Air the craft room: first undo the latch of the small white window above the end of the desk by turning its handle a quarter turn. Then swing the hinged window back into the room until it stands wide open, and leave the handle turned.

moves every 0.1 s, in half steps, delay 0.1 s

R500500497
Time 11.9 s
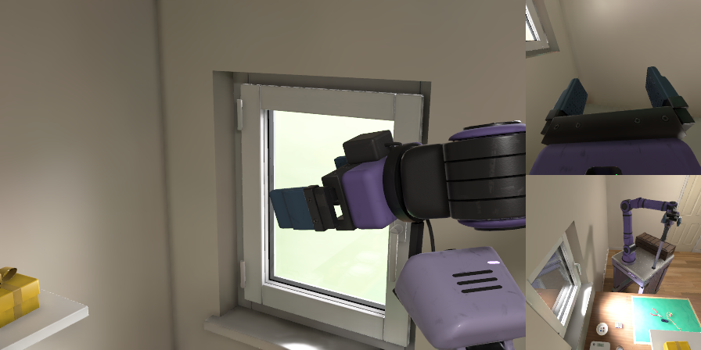C515 R512544397433526569432514428094e639544408

R505504514492504503500
R514512537481510508500
R522520563470518514500
R527528579464524518500
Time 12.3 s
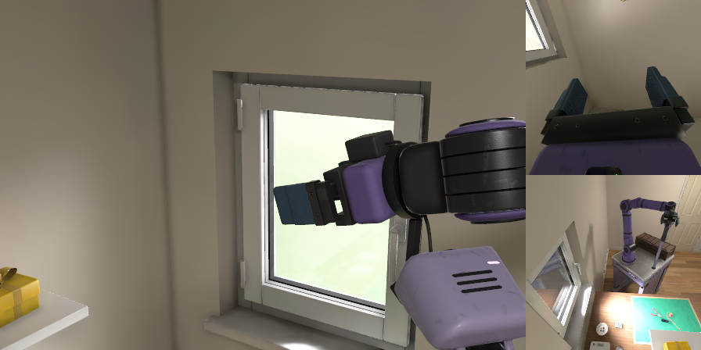C515 R514546403435530570428504431094e641544408

R528532588462526522500
R530536594461526525500e538512505
R530536594463526527500e535512504
R528540595464528525500e532510500
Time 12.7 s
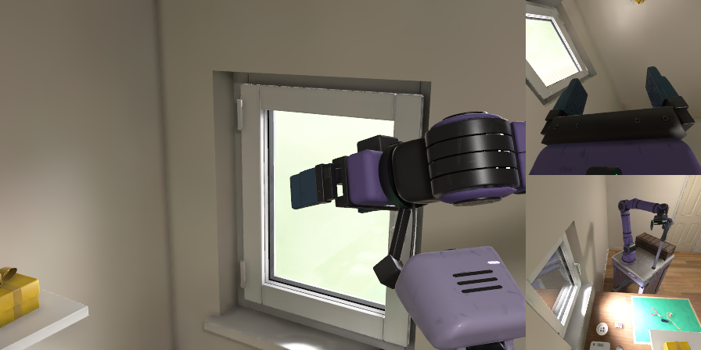C515 R519553420442539572419477446094e648547409

R528544595465528527500e527510496
R527546596466528529500e523508494
R528548595466530529500e517506490
R527550594466530529500e510504490
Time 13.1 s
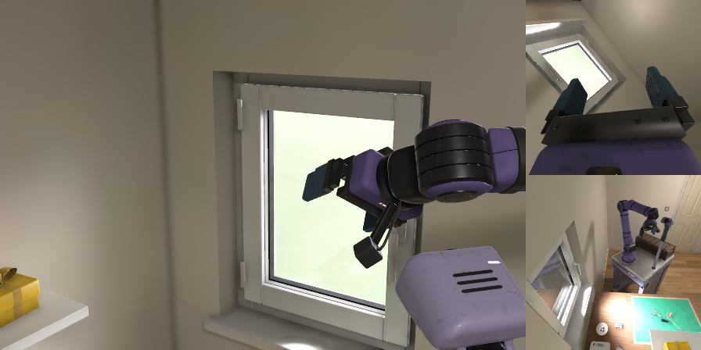C515 R525563445449548571419446478094e655549408

R525552590468528528500e506502491
R523552591469530529500e499498491
R522552590468530530500
R521554585468530528494
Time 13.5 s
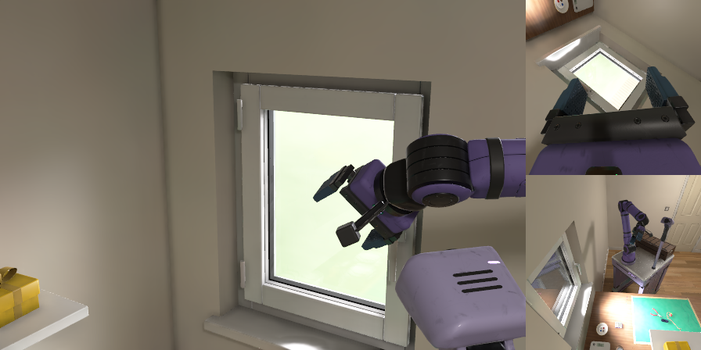C515 R531575466454554570432428511094e656549406

R520554584468530528500
R519554582469532529494
R521554581469532529500
R520556579470534526494
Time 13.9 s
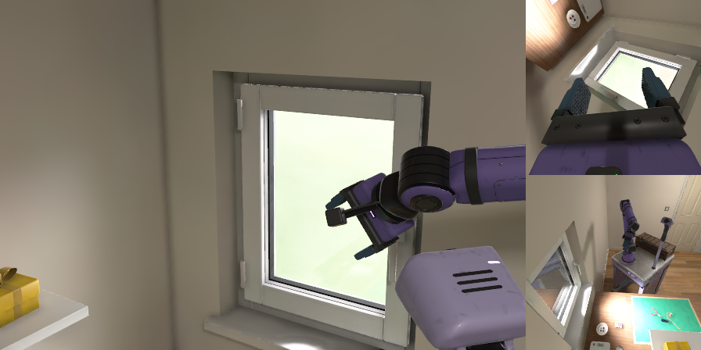C515 R535587485457561566455422543082e650547405

R519556575471534525500
R518556573471536525493
R518556570473536527500e445488519
R518554566475538527494
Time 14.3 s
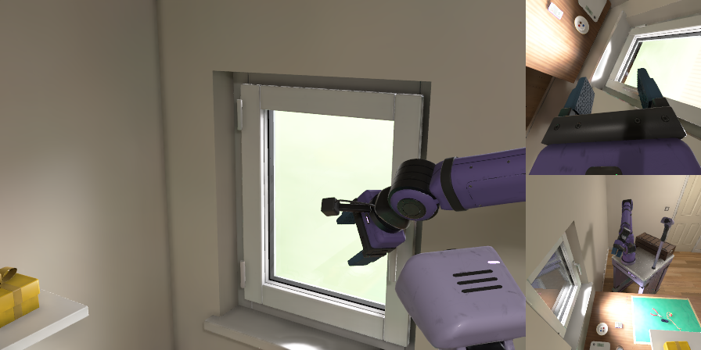C515 R539600502461568562485429569069e639544406

R518550563477540526500
R517548562481542526496
R515548558485542528500
R515544553487540526500
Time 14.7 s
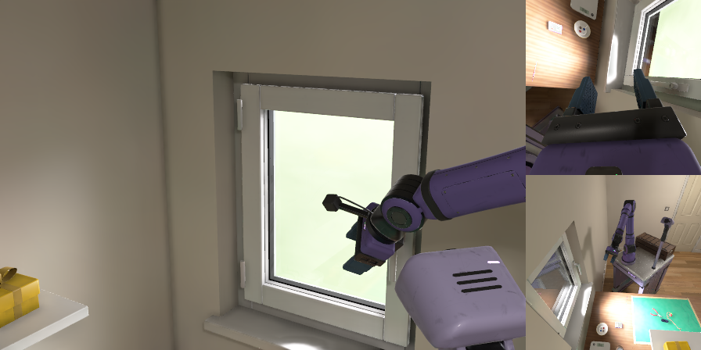C515 R542612517466570562522442578059e625542410

R516544550487542526500
R516546550488544528500
R517544544490544527500
R519542540490544524497
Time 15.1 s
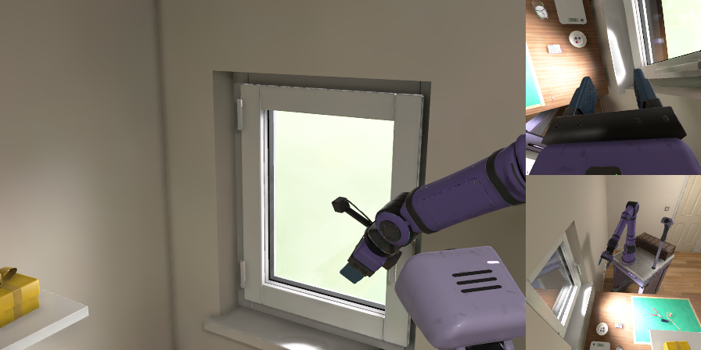C515 R545622528472570565557457570059e609541414

R519540538490546524500
R520538535489548523500
R519534531489548520500
R521532527489548520500e424516514
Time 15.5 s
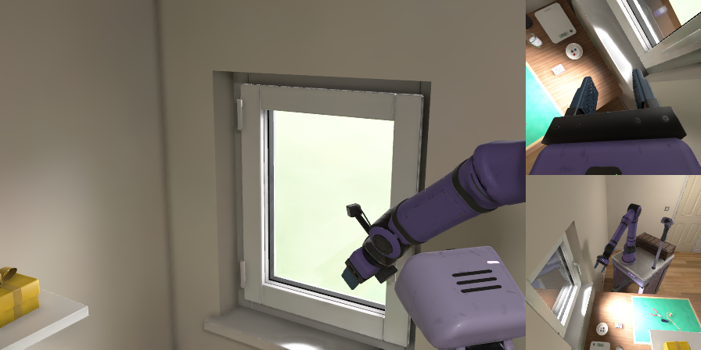C515 R549630536481571567581473551056e596543419

R521528522492548516500e424518510
R521524519493550515500e423522508
R520520515495550513500
R521518512497550510500
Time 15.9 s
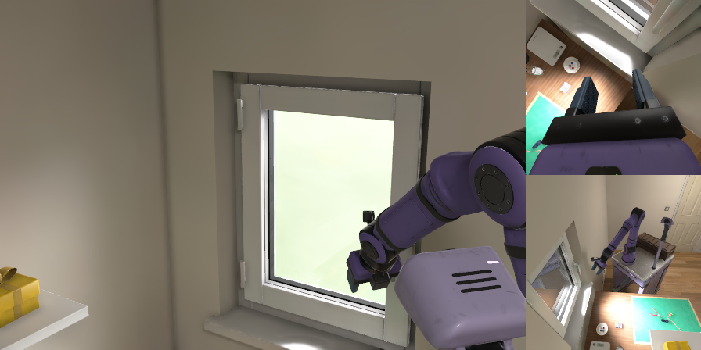C515 R554638543499575566598489514056e579547422

R520514511500552507500
R520512508503552508500
R521508505506552505500
R522508504510550503500
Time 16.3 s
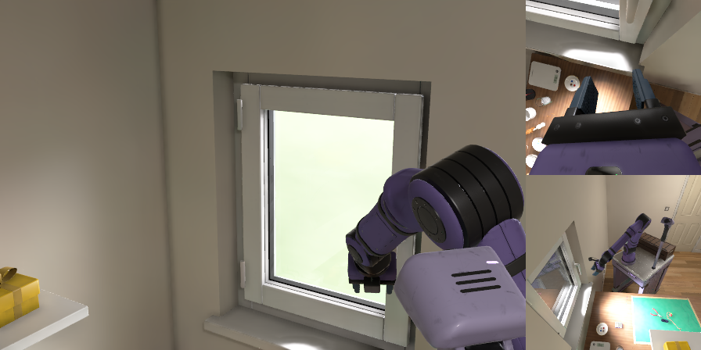C515 R559641545520575563597496475056e561554422

R517506503511540502500
R513504501510532500500
R512502499507520500500
R506500498504510499500
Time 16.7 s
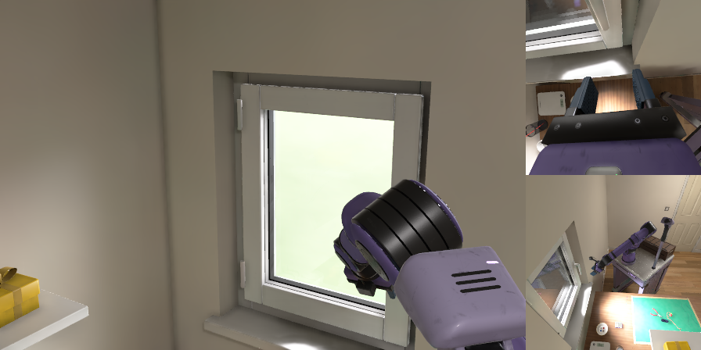C515 R562643546536571560586499449056e543565421

hold
R500500497
hold
hold
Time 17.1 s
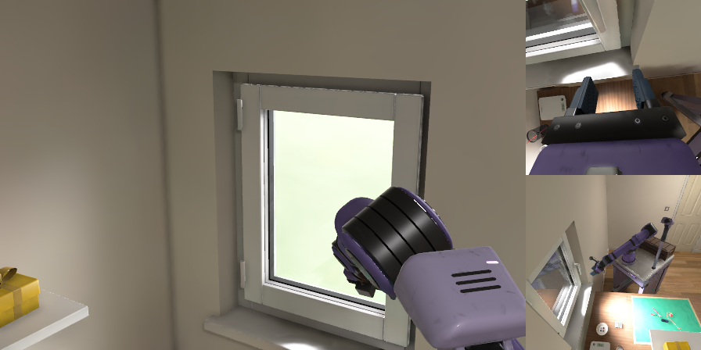C515 R562643546538571560585500447056e540567420

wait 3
R502496496
hold
hold
R504498502500500500495
R513498522
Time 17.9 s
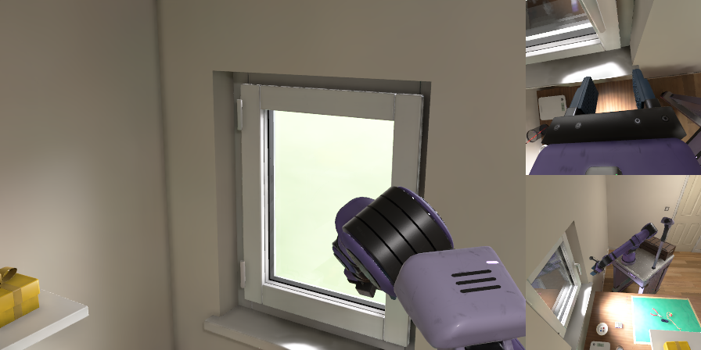C515 R562643546538571560585500447056e540567420

R526498547500500500488
R534496564
R534496569500502500496
R533498560
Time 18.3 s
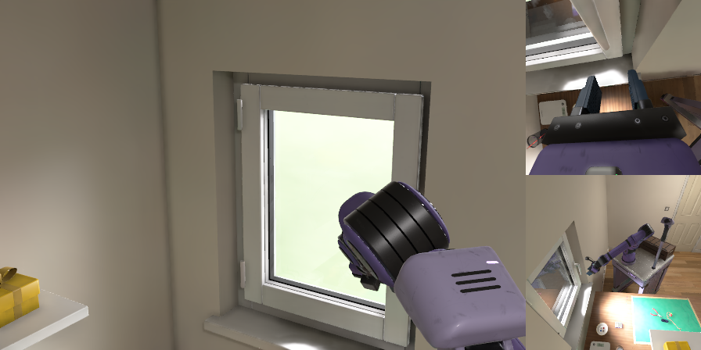C515 R566643553538571560584500447044e542567430

R531498547
R525496536
R517496524
R510498510
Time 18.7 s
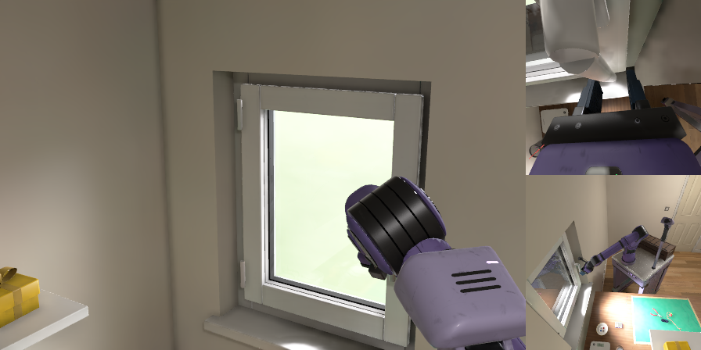C515 R573643566539571559584500446040e545569441

R504498502501498502497
hold
R500498497500500500500
R500498497500500500463
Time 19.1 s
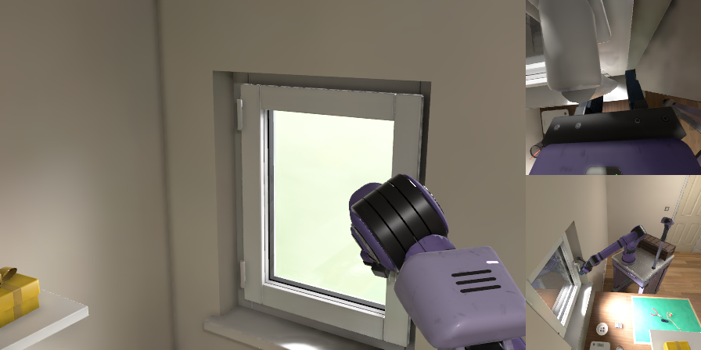C515 R574643569538571560584500446037e546569443

hold
hold
hold
hold
R495496503509502513500
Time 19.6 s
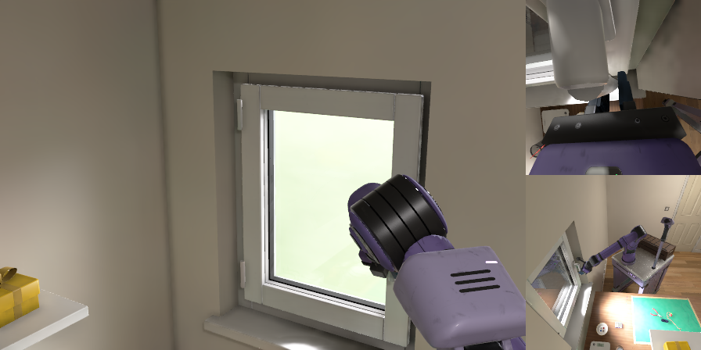C515 R573643569537571560585500447017e546569443

R484494509517502527500
R474492516524500537500
R473488517526500540500
R473486517526500540500
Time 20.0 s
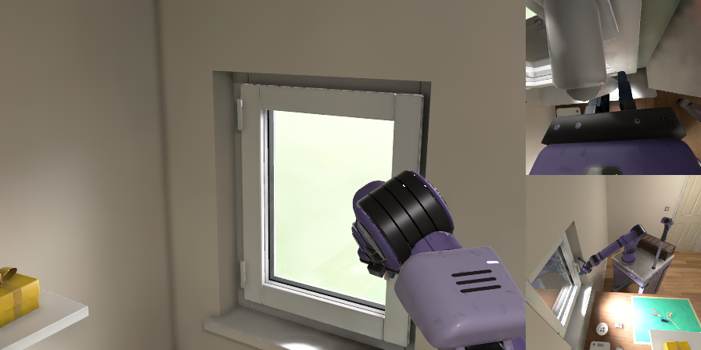C515 R571643571531570564584512447017e549567443

R473482514526500540500
R473480514525498539500
R473478514526498540500
R476474512523498540500
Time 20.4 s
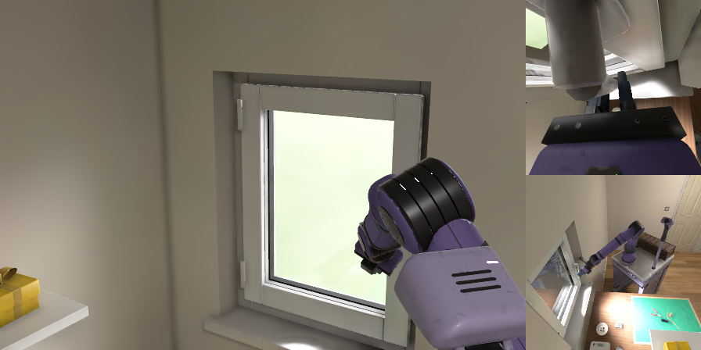C515 R566642574515564575577540450017e556562443

R476474512523498540500
R478472511525500539500
R480470509524500537500
R481466508524498537500
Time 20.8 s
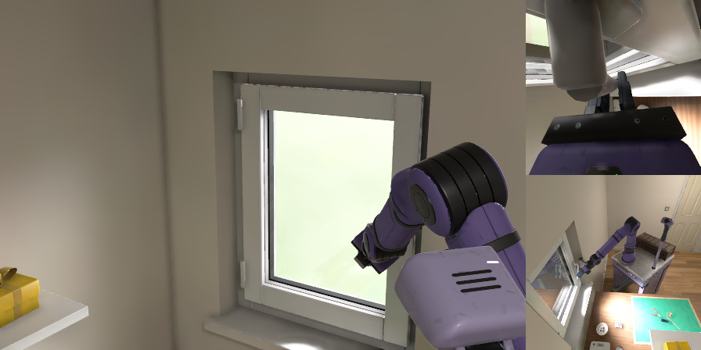C515 R560637578498551586561569461017e567558445

R483464507524498537500
R485462506525498539500
R487462502524498537500
R488456501523498535500
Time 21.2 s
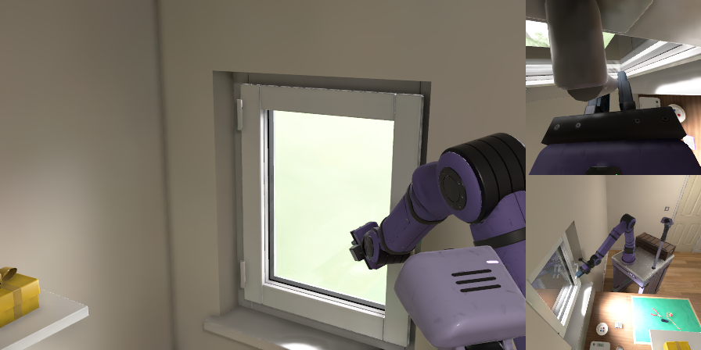C515 R556632580487535593541587473017e578555449

R491456501523498535500
R494456499524498534500
R497456500523498533500
R499456498524498534500
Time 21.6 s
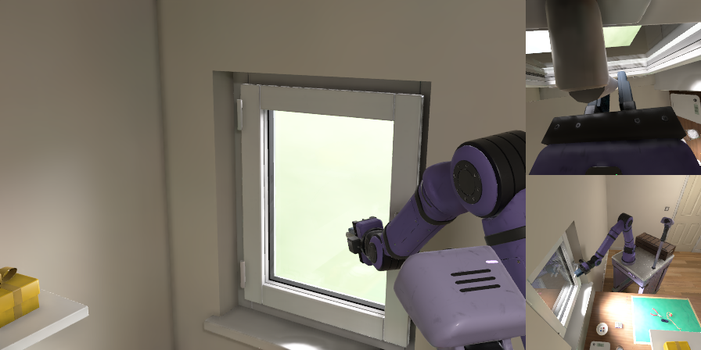C515 R554626582481518596520597486017e583554451

R499458496522500531500
R490472483513506515500
R477486467504512502500
R461486452504518499500e462498468
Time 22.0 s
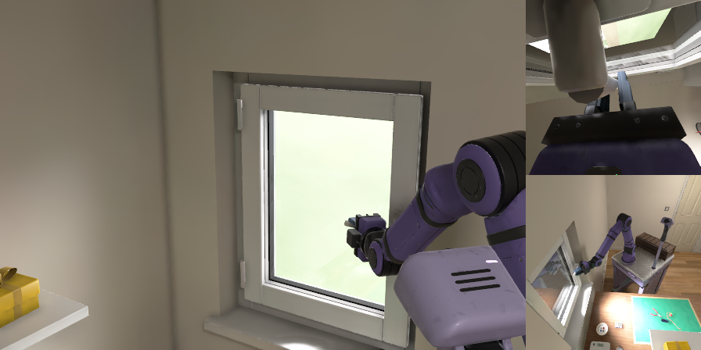C515 R553620581480501598499600499017e584554452

R448486444503522498500
R433486437503528498500
R426486437503530498500
R418484440503530498500
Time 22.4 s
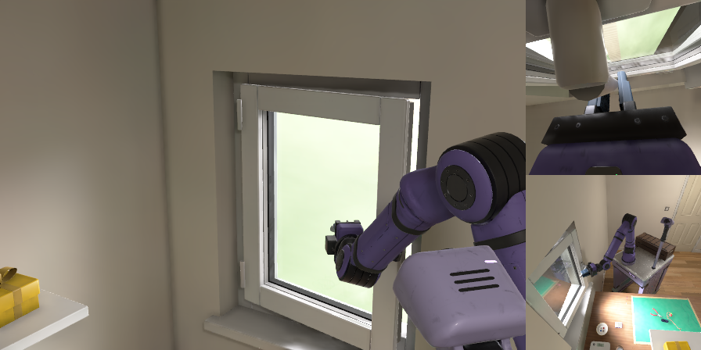C515 R544620572496501600499600499017e575554444

R416484444503528498500
R410484449503528498500
R410482456503528498500
R413482464503526498500
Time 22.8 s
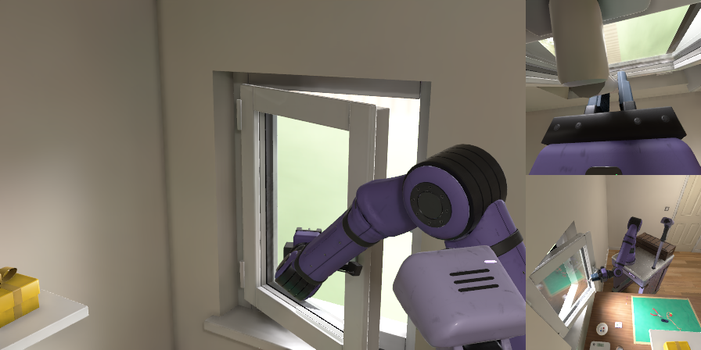C515 R524620558523501597499600499017e562558440

R422482470503522498500
R441482478503516498500
R458482486503510498500
R479482491503504498500
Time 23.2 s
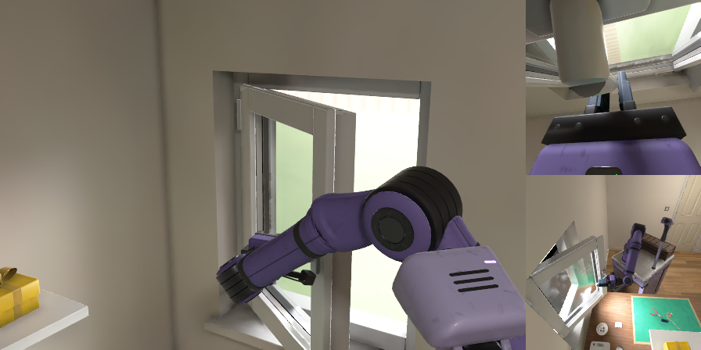C515 R507620552542502591499600499017e549566441

hold
hold
R502482496
R502486496500500500500
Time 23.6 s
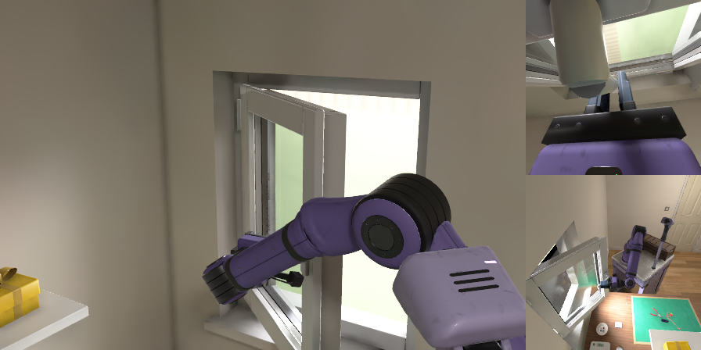C515 R504620551544502590498600499017e547567441

hold
hold
hold
R503496498502500499530
hold
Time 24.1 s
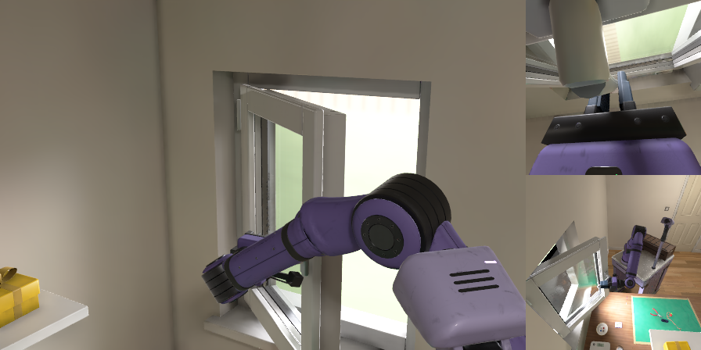C515 R504620551544502590497600498017e547567441

hold
hold
R500504497
R491500477502496496500
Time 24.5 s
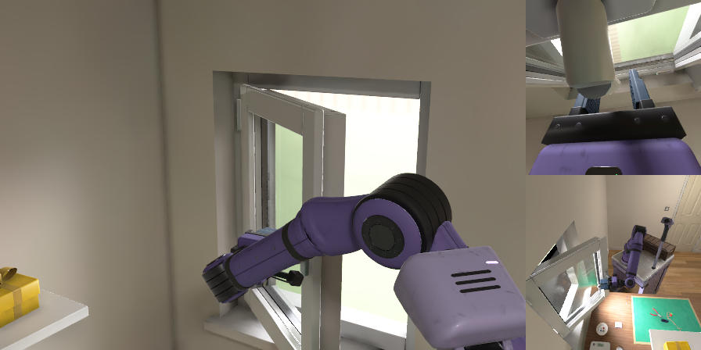C515 R504619551544502590498600499047e547568441

R481496452502494496500
R482494430500488497500
R490496417499482498500
R505498418497472500500
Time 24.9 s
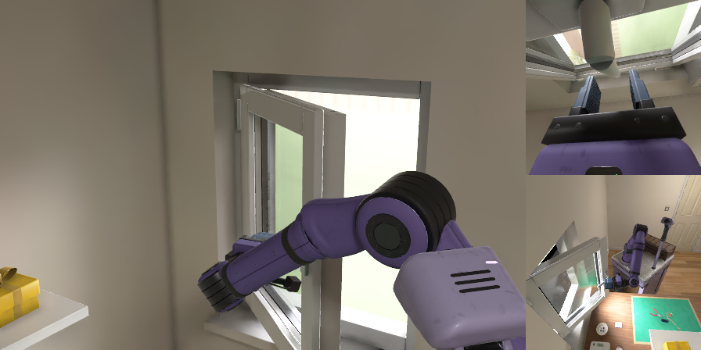C515 R501619542540500592500600500047e548565437

R519500433497466500500
R539498441496464498500
R556498441497464495500
R577498446497464495500
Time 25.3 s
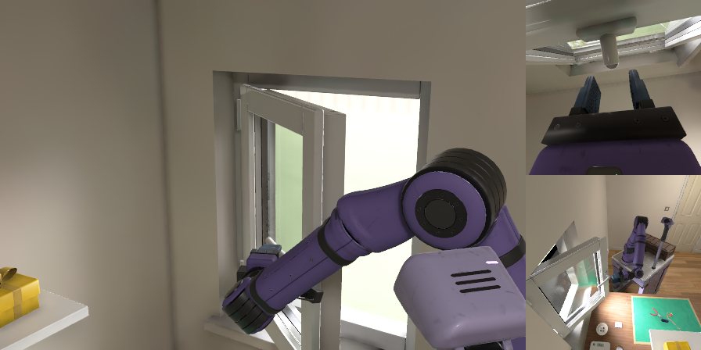C515 R505619527517501599501600498047e562554427

R591500455497466495472
R599502474495470493500
R601506490494470492460
R599514511493470490474
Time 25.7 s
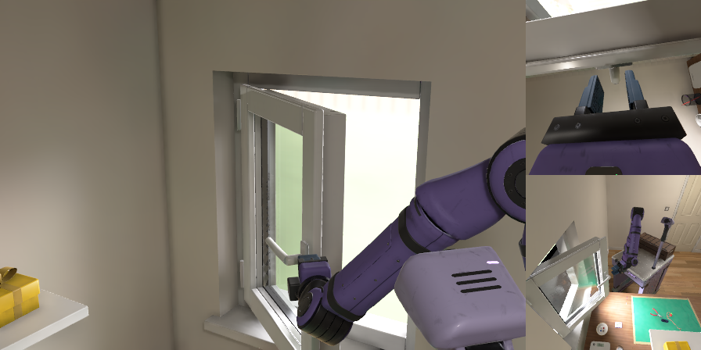C515 R521619518494503600506600497036e586545420

R595522526489472488500
R586530542488474486500
R577534556487476485500
R562536566486478483500
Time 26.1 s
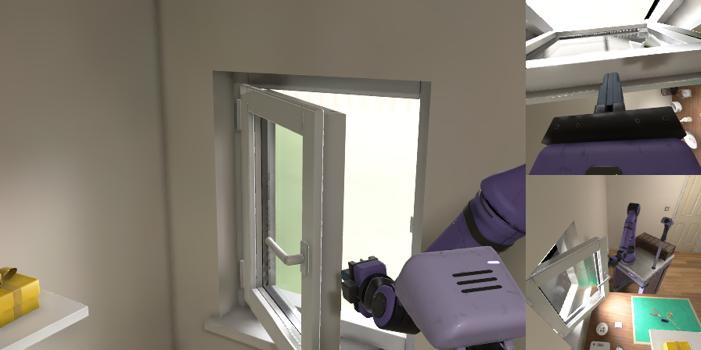C515 R542623522473511596515599493000e601542418

R548538571486480483500
R524542569486480483500
R501542563487480482500
R480538548489482481500
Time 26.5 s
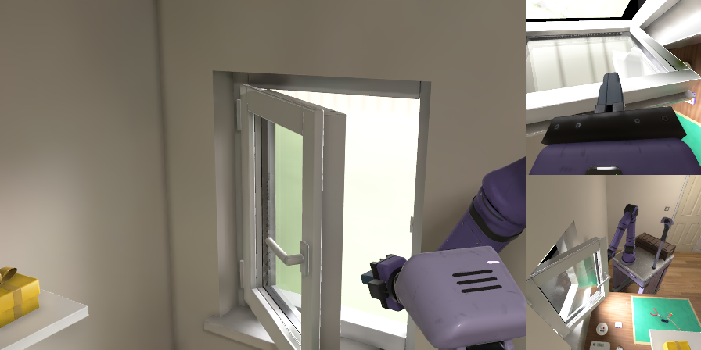C515 R554633539459526587530594486000e597544427

R462530529491484484500e465516537
R456516511495488489500e472510520
R460504502497492492500e482506506
R463498489497492492500
